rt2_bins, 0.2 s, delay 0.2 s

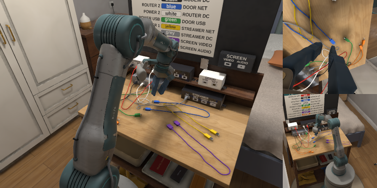R 575 17 112, -9 22 -97, -68 70 22, 24. Base. Camera -169 -275 645, 74 37 -56, 41 -91 -5

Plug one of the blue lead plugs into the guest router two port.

0 125 132 117 131 128 174 188 128 128 128
